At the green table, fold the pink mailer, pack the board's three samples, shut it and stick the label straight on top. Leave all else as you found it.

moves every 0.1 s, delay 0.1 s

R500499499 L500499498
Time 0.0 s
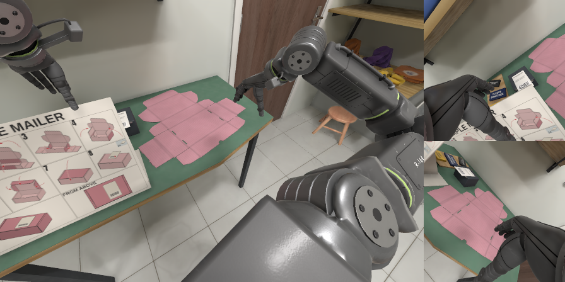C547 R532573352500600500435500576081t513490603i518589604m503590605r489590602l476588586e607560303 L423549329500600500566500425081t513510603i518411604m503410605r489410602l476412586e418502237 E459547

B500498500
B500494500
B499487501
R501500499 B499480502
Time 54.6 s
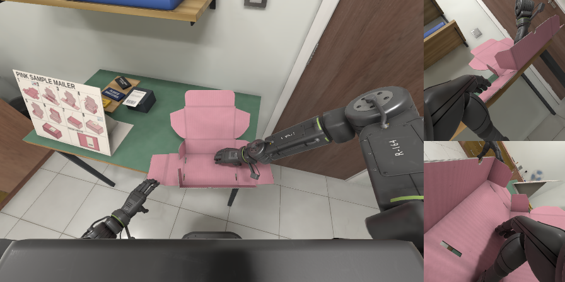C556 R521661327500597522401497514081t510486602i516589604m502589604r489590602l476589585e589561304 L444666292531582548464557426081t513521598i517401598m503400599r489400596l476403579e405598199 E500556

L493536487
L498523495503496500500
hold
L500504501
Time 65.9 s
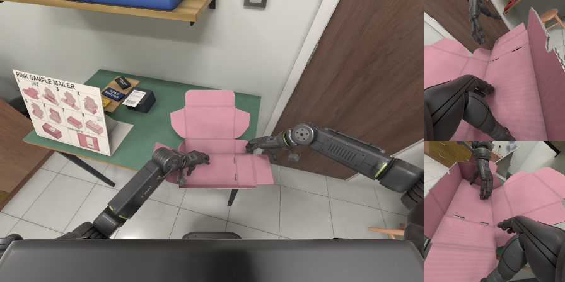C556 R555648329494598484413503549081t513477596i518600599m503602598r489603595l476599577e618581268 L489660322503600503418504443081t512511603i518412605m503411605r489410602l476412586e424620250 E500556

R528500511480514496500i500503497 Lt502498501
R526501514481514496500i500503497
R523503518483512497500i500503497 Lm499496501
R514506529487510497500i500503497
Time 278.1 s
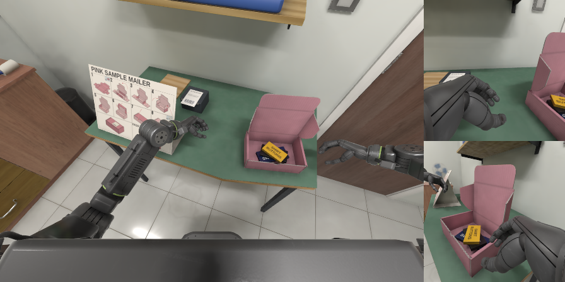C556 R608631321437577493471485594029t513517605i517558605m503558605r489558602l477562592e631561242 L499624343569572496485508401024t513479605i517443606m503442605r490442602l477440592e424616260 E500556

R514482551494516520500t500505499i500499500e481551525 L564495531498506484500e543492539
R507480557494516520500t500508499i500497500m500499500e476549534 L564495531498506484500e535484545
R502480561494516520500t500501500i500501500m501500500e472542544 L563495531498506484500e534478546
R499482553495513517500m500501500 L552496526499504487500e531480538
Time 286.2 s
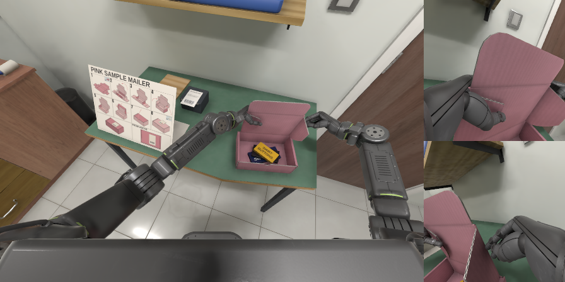C556 R591622349414551510502484599000t512546600i519541605m504533601r489538602l477540592e606604251 L551621354586550487477516404005t513477604i517459605m503460603r489461602l476460592e455608284 E500556

R495502485513500498500 L498504485513499499500
R494505479518500498500t497495501i502502501 L497507479518499498500t502466484m501506496
R494506476521500498500t497495501 L497509476521499498500
R494508476522500497500i502503501 L498511476522499498500
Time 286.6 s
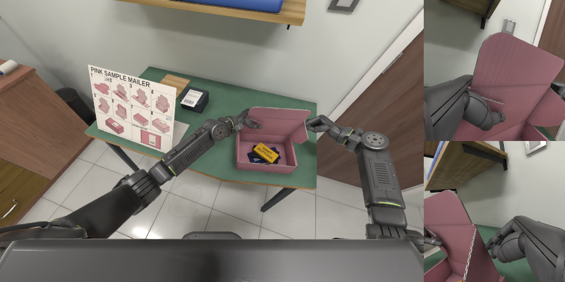C556 R590623345415550517502471596000t512545599i520540605m504533600r489538602l477540592e604607247 L550622351587550494477529407005t513477604i517459605m503460603r489461602l476460592e453610281 E500556

R495510477522500497500t496495501m498507505 L498513477522499498500
R495512478522500497500 L498515478522499498500
R494515478522499497500t496495501i502503501 L498518478522499498500
R493518479522499497500 L499523478522499498500t503466484i498519490m501505498
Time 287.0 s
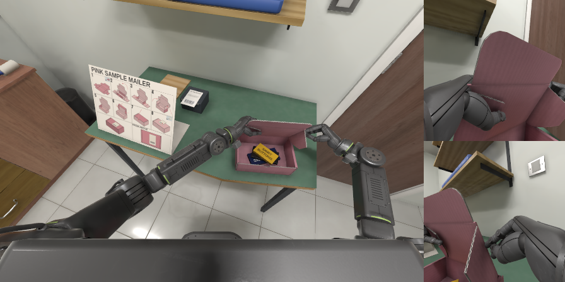C556 R590625339417548529502450586000t513545598i522545607m504533601r489538602l477540592e598613241 L550624345588547505478550416004t514476604i517458605m503460603r489462602l476460592e448612278 E500556

R493518481520499497500 L501526478521499499500
R493514485514499498500t496495501i497489498 L503525482
R494511490508498498500i495484497m499505502 L506522486510498500500
R503498501497500500500 L503499500499500500500t496473486
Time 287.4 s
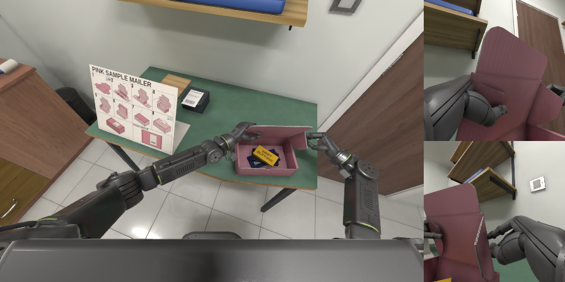C556 R591629335418542539502434575000t512544598i525563609m503535602r489538602l477540592e592617239 L548625341590543512479565427002t522469602i519452607m505456605r489462602l476460592e443610281 E500556

Ri495478496 L504498501497499501500
Ri494477496
R502498500498499500500
hold
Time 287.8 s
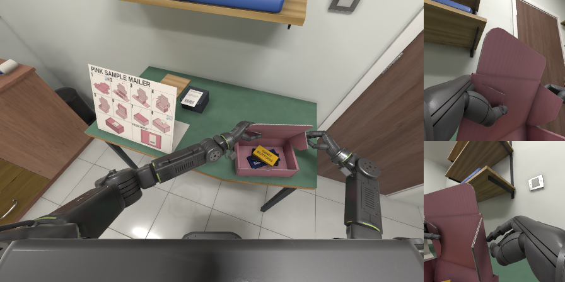C556 R590627336418543538502436577000t513544598i523556608m503536602r489538602l477540592e591617239 L548624341590543509477563426002t522470603i518453607m505458604r489463601l476460592e441609282 E500556

R502500499t496496501i497489497m499504502r500501500l499501500 L500501500i497523489m499506497r501502499
R508498499t496488503i500501500m498511503r500507500l498508501
R513497500499499500500t495478503i500510500m499519503r499516501l499516501 L500502500503499500500
R515495501496499500500t496475503i500513500m498522502r499519500l500521500 L499502497508499500500m501504497r500500501
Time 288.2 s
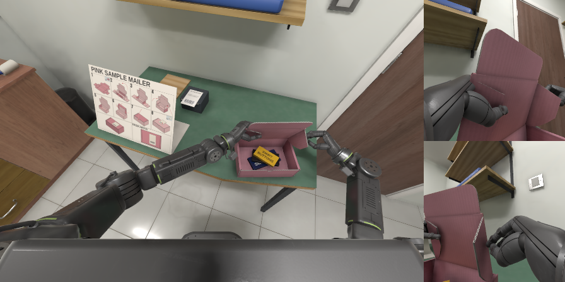C556 R592628336418543537502437578000t512540598i519547606m502541604r489542602l476544593e592616239 L548625341590543510478563425002t523471603i518454607m503459604r490464601l476460592e442609281 E500556

R514494504491498500500t498482502i499513500m501514500r500515500l501515499 L499504495512499500500
R510492507486496500500t501492501i499506499m501508499l501507499 L499505493515499500500m501504498r500502499
R507491508483495500500t502497501i499502499m501503500l501502499 L499505493516498500500
R505490510481494501500t502500501e526478514 L499505493517498500500
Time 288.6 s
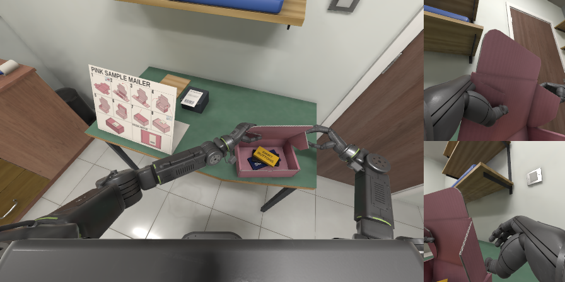C556 R596626337417546530500445583028t509518602i519559606m503559604r489559602l476561592e597614242 L548625340590541514479571433001t523471603i518454607m504459604r490465601l476460592e442609282 E500556

R504490510480493501500t502500502e529474515 L499506493515498500500t494471484m500503498
R504490510479493501500m501500500e530472518
R504492509482494501500e524476517 L499506496507498500500t493472485m500501499
Re515484512
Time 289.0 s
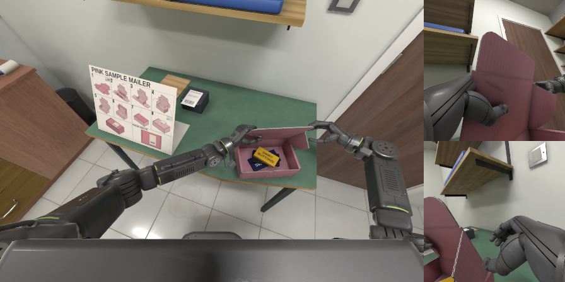C556 R597624340414550513493464593029t511518603i518559605m503560605r489560602l477562592e605607246 L548625339590539519479579442000t525470603i518454607m504461603r490466600l476460592e442609282 E500556

R501497502494499500500 Lt493473486i497524489m500504498
Rt501501500
Rt501501501i499500500
hold
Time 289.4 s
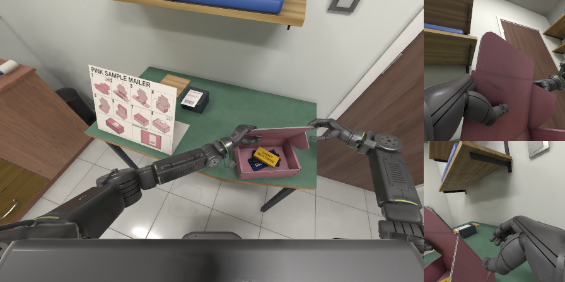C556 R598623341414550508492471595029t512518604i518559605m504560605r489560602l477562592e609602248 L548625339590539519478579443000t525470602i518454607m503462603r490466600l476460592e441608282 E500556

hold
hold
hold
R499499500
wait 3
L500504500495497500500
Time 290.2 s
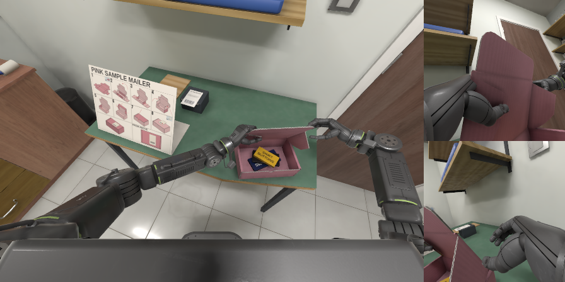C556 R598623341414550508492471595028t512519605i517559605m504560605r489560602l477562592e609602249 L548625339590539519478579443000t525470603i518454607m503462603r490466600l476460592e442608282 E500556

L500503503488497500500
L500501506482497500500
L500499508479498500500
L500499510478499501500
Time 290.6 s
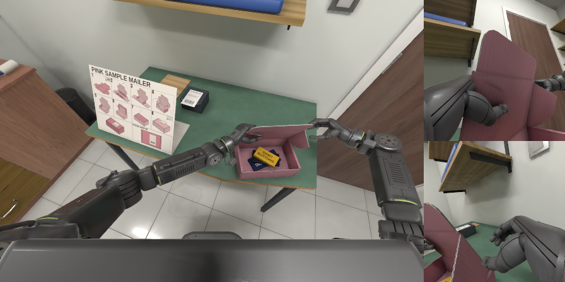C556 R598623341414550508492471595028t512519605i517559605m504560605r489560602l477562592e609602249 L548625340590541515478571433000t525470603i518454607m503461603r490466600l476460592e442609282 E500556

L500499510477499501500
L500499510478499501500
L500499508479499501500
L500500508481500501500
